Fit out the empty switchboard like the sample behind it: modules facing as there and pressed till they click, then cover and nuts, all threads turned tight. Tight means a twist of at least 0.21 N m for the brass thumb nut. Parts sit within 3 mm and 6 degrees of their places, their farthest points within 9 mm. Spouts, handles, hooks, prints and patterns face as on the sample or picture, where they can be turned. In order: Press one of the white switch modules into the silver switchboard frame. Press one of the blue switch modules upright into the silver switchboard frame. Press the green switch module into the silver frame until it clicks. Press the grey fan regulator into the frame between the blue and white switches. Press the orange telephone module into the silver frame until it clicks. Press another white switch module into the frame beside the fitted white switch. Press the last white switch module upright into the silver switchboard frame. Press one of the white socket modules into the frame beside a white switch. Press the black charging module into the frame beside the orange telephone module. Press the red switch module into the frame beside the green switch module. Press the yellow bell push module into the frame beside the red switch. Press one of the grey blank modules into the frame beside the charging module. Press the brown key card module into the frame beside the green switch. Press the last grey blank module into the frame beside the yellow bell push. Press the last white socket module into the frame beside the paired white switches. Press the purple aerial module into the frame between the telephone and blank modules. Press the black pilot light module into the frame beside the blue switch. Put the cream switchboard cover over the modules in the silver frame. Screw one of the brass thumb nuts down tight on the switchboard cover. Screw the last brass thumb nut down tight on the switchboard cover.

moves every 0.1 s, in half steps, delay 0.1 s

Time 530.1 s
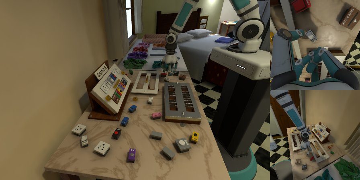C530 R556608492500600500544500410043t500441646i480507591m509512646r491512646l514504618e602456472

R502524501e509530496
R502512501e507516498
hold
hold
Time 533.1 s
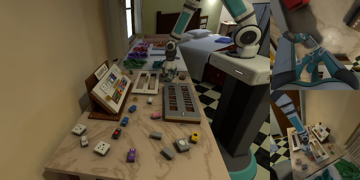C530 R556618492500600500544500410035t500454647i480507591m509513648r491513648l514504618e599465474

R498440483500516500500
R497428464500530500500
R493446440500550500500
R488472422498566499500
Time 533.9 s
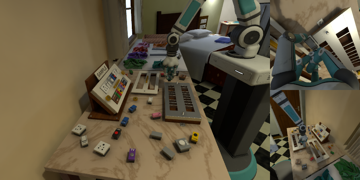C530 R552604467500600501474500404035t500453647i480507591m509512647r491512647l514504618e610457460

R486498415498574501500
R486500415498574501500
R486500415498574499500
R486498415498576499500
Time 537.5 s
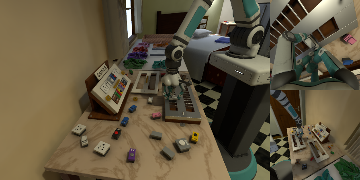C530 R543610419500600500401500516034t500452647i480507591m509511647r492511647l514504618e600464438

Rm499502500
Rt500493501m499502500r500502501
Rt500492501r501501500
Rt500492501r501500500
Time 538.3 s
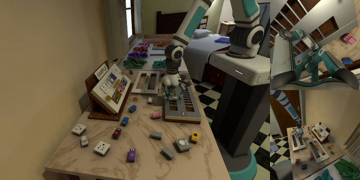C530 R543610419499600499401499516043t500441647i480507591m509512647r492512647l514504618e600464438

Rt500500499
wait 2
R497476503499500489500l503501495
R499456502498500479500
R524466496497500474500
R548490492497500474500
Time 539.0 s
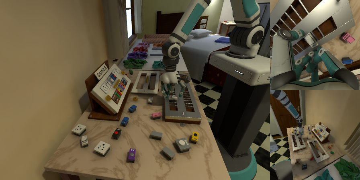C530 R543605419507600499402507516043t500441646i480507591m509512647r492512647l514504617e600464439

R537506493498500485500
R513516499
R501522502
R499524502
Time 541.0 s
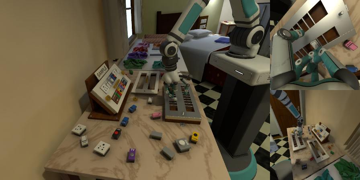C530 R548604417519598497403520516042t500441646i480507591m509511647r492511647l514504617e598465439

R493498504
hold
R502498501
hold
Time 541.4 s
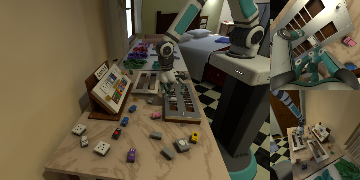C530 R544604418520598497403520516042t500441646i480507591m509511647r492511647l514504617e596466439

hold
hold
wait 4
R528498497
R549500495
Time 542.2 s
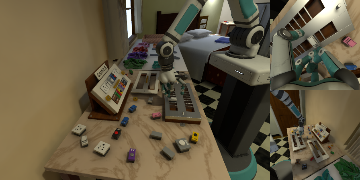C530 R544604418520598497403520516042t500441646i480507591m509511647r492511647l514504617e596466439

R536502497
R513508499
R502518501
R500524500
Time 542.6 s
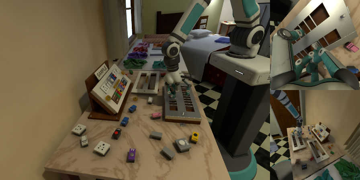C530 R551606417519598497403520516042t500441646i480507591m509511647r492511647l514504617e599464438

R497532503
R498542506m501504502r500503501
R506542508501500498500m501512505r500510505
R508532508m499520507r502516506
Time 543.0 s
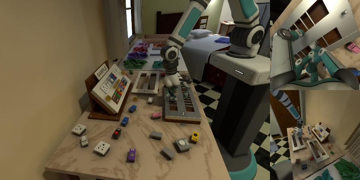C530 R549610417519598496403519516034t500441646i480507591m508502642r493503642l514504617e595467437

R505524505m500523508r501521508
R503518503r500523508
R506492502
R508466500
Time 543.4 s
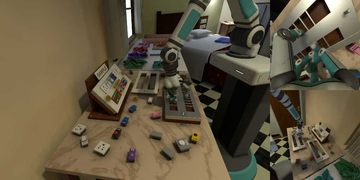C530 R550611417519598497403520516034t500441646i480507591m509503641r495504640l514504617e595468437

R506470500t500502500m499502503r496501504
Rm500493500
R501496502
Rm500496499
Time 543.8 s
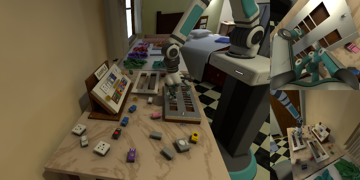C530 R551607417519598497403520516046t500442646i480507591m508515648r491515648l514504617e599465438

Rt500498500
R498496501500498500500
R488496499499494502500
R460496493501480504500
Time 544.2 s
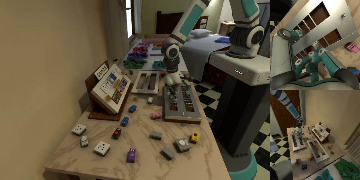C530 R551606417520598497403520515042t500441646i480507591m508511647r491512647l514504617e598465438

R431496487500466506500
R401496482500452508500
R381496480499440512500
R373498478496436514500
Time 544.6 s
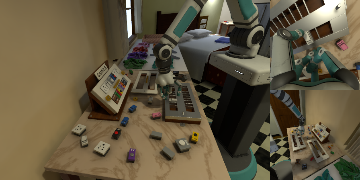C530 R536606414516599501402516491043t500441646i480507591m508511647r491512647l514504617e592470436

R371502478495436511500
R371512479495438511500
R375520481492440512500
R395522482493448511500
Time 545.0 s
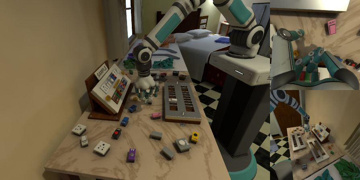C530 R506607409506600504417507445043t500441646i480507591m508511647r491512647l514504617e580483432

R419522486494458507500
R450516493496474505500
R480510499497490503500
R496502501
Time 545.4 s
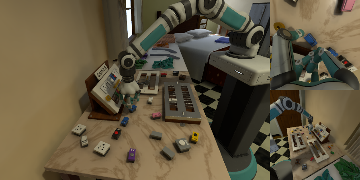C530 R488612405501600501438501421043t500441646i480507591m508511647r491512647l514504617e571497431

R501500502499500502500
hold
R501498502
R501500502t500501500l502501496
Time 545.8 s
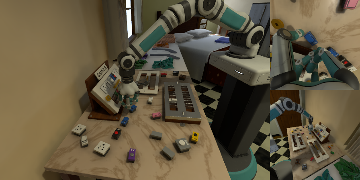C530 R487613405500600500439500421043t500441646i480507591m508511647r491512647l514504617e571497431

R501514502
R499528502l502501497
R499526502
R501516502
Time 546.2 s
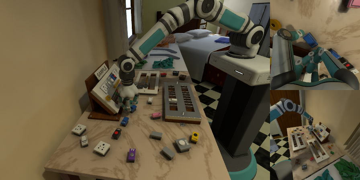C530 R487617405500600500439500421042t500441646i480507591m508511647r491512647l514504617e570500430

R503508503
hold
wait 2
Rt500506500
hold
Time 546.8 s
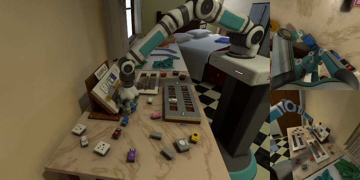C530 R487619405500600500439500421042t500442646i480507591m508511647r491512647l514504617e569501430

Rt500506500
Rt500505500
Rt500505500
Rt500505500
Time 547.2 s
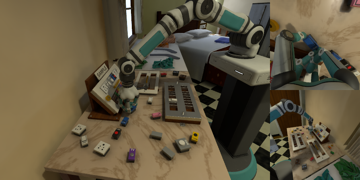C530 R487619405500600500439500421037t500449646i480507591m508511647r491512647l514504617e569501430

Rt500505500
Rt500506500
Rt500507499
Rr500500499
Rt500507499m500497499
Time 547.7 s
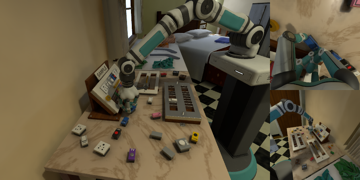C530 R487619405500600500439500421036t500453647i480507591m508513647r491513648l514504617e569501430

Rm500496498r500498499
R501496502m500495498r500496498
R507482506500504500500
R518462511500508500500
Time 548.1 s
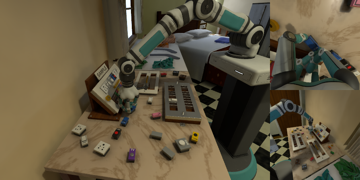C530 R487618405500600500439500421036t500454647i480507591m509513647r491513647l514504617e569501430

R541438524499520502500
R569426537500536500500
R596444551500548500500
R612472560500556500500
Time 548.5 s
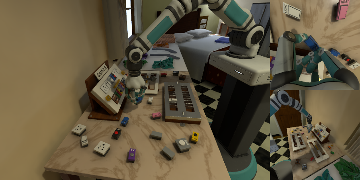C530 R498605411499600500424500435036t500454647i480507591m509513647r491513647l514504617e577486433

R620488564499560498500
R620496564499562498500
R620500564501560498500
R618500563501558498500
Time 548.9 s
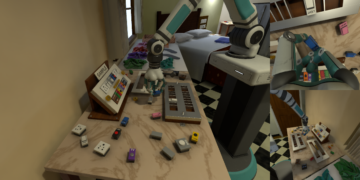C530 R524603425499600500403499476036t500454647i480507591m509513647r491513647l513504617e592469441

R603500555501552498500
R582500543501542498500
R548500528501524498500
R524498513501510498500
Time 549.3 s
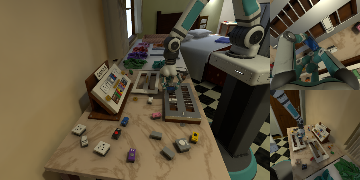C530 R545604436500600500401500512035t500454647i480507591m509513647r491513647l513504617e605460446

R509498505
R503500503500502500500
hold
hold
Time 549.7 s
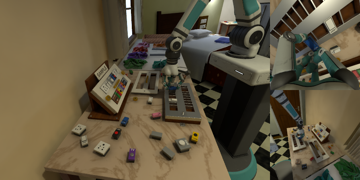C530 R546604437500600500401500515035t500454647i480507591m509513647r491513647l513504617e606459447

hold
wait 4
R503504503496500499500
R503510505492502500500
R503516505
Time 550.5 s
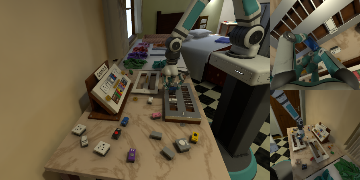C530 R547605437500600498401501515035t500454647i480507591m509513647r491513647l514504617e606459447

R501520502
R499520502
R499514504
R499506502
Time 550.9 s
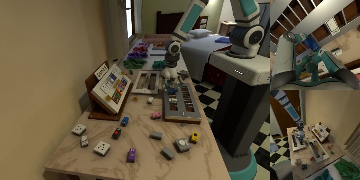C530 R546609437500600497401501516035t500454647i480507591m509513647r491513647l513504617e602461447

hold
R499500502
hold
Rt500493501m499499500r501498500
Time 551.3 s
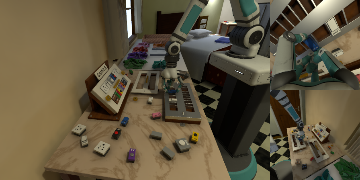C530 R546609437500600496401501516035t500453647i480507591m509512647r491512646l514504617e601462447

Rt500492501
Rt500492501
Rt500494500
Rt500496499r500501500
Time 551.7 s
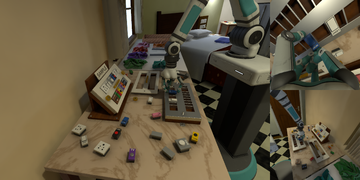C530 R546610437500600497401501516039t500444648i480507591m508511647r492511646l514504617e601462447

Rt500497499
Rt500498499
Rt500499499
Rt500500499m500501500
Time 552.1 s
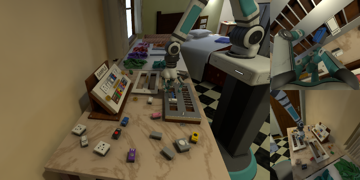C530 R546610437500600497401501516042t500441647i480507591m508511647r492511646l514504617e601462447

hold
hold
R494500492504494495500l503501496
R488500484505490489500
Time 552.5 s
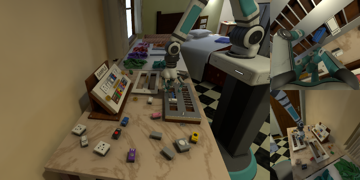C530 R546610437501600497401501515042t500441646i480507591m508512647r492512646l514504617e601462447

R488504476504494486500
R494508476499498487500
R498508483499500489500
R503506490500500494500
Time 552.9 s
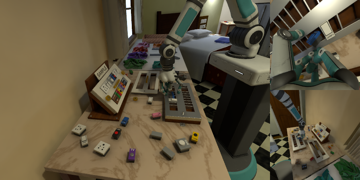C530 R544611432511599499401511511042t500441646i480507591m508512647r492512646l514504617e596465444

R505504495
R506500500498500499500
hold
hold
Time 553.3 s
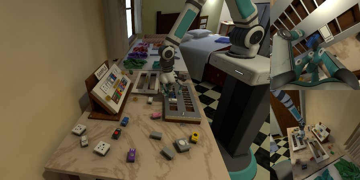C530 R545612431513599499401513511042t500441646i480507591m508512647r492512646l514504617e594467443

hold
Rt500506500
Rt500501502
Rt500501502
Rt500502502
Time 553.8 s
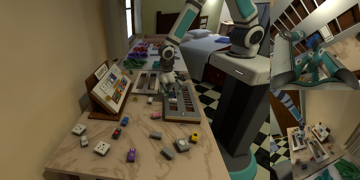C530 R545612431513599498401513511041t500443648i480507591m508512647r492512646l514504617e594467443

Rt500505501
Rt500506501
Rt500506500
Rt500506500
Rt500506500
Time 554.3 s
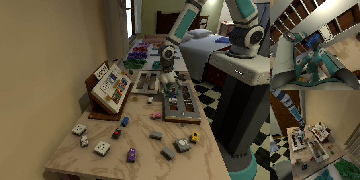C530 R545612431513599498401513511036t500449649i480507591m508512647r492512646l514504617e594467443

Rt500506500
Rt500506500
Rt500506500
Rt500507499
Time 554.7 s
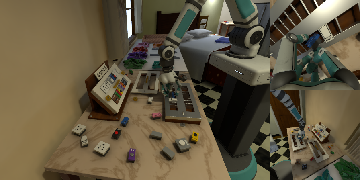C530 R545612431513599498401513511031t500457649i480507591m508512647r492512646l514504617e594467443

Rt500506499
Rt500506499
Rt500505500
Rt500505500
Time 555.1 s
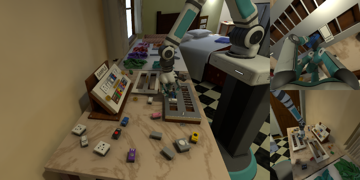C530 R545612431513599498401513511026t500464648i480507591m508512647r492512646l514504617e594467443

Rt500506499
Rt500508498
Rt500508497
Rt500508497
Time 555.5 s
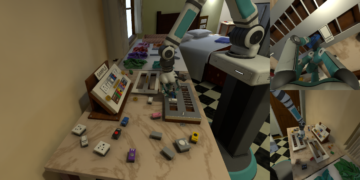C530 R545612431513599498402513511024t500467648i480507591m508512647r492512646l514504617e595467443

Rt500508497
Rt500508497r499499500
hold
Rt500508497r499497500
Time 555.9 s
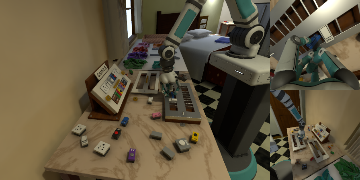C530 R545612430513599498402513511024t500469647i480507591m508512647r492512647l514504617e595467443

Rr500497500
R499500504
R501500502
R503500503r501498498
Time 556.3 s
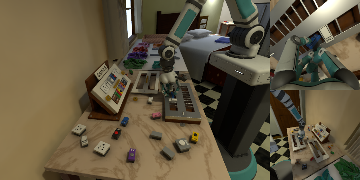C530 R545612430513599498402513511023t500470647i480507591m508512647r491511647l514504617e595467443

Rt500508497m500499500r501499499
hold
hold
R499498504
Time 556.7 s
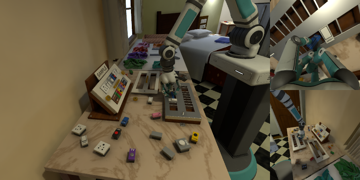C530 R546612430513599498402513511023t500471647i480507591m508512647r491512647l514504617e595466443

hold
R499494502t500508497
R499492502
R499488502t500508497r501497498
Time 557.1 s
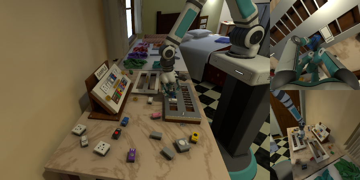C530 R545611430513599498402513511023t500472647i480507591m509512647r491513647l514504617e595466443

R501484502t500508497m500499499
R501476502t500508497
R501470502t500507497r500501500
R503472503t500501499r500501501
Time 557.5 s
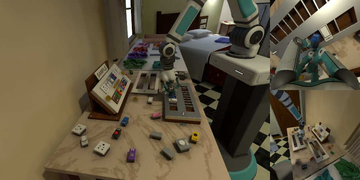C530 R545608430513599498401513511015t500481644i480507591m508511646r492510646l514504617e598464444

Rt500496500
Rt500496500
R501498502t500503498
Rt500496500
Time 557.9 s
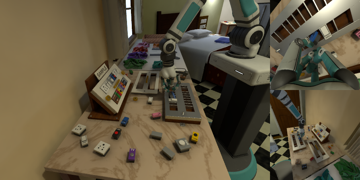C530 R545604431513599498401513511016t500480642i480507591m508511646r492511647l514504617e600463444

Rt500496500
Rt500496500
Rt500496500
Rt500496500
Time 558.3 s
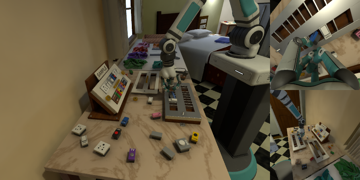C530 R545604431513599498401513511018t500477642i480507591m508511646r492511647l514504617e600463444

hold
Rt500496500
Rt500496500
Rt500496500
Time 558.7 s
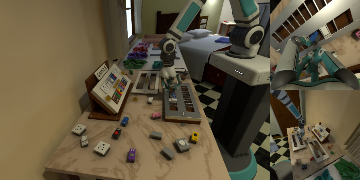C530 R545604431513599498401513511021t500473642i480507591m508511646r492511647l514504617e600463444

Rt500496500
Rt500496500
Rt500496500
Rt500496500
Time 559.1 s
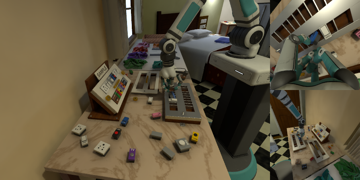C530 R545604431513599498401513511024t500467642i480507591m508511646r492511647l514504617e600463444

Rt500496500
Rt500496500
Rt500496500
hold
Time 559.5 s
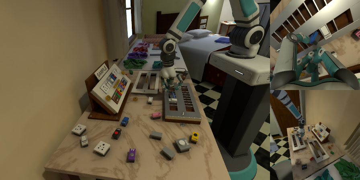C530 R545604431513599498401513511027t500462642i480507591m508511646r492511647l514504617e600463444

Rt500499499
hold
Rt500503499
Rt500502502
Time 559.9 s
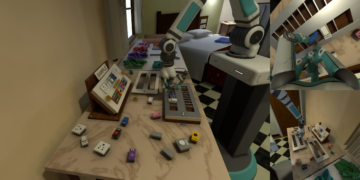C530 R545604431513599498401513511029t500461642i480507591m508511646r492511647l514504617e600463444

hold
Rt500499502
Rt500496502
Rt500496502
